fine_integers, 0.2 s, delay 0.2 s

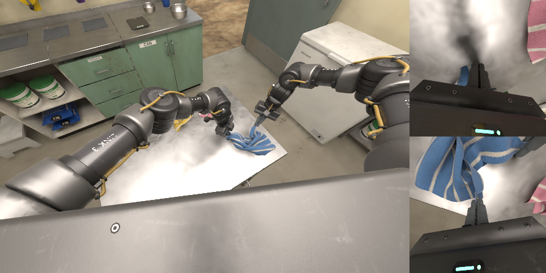R 520 -339 902, -9 22 -97, 50 85 15, 2. L 509 -178 859, 6 -29 -96, 80 -55 22, 2. Base. Head -7 60. Camera 112 -3 1534, 50 -6 -87, -12 -99 0
52043,-33864,90204,-7683,-28847,-2960,189,50881,-17773,85923,25396,12957,-1142,191,0,0,0,-1216,10503

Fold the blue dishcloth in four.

51998,-33940,90198,-7701,-28842,-2980,0,50836,-17859,85925,25403,12959,-1141,7,-12,4,0,-1213,10504
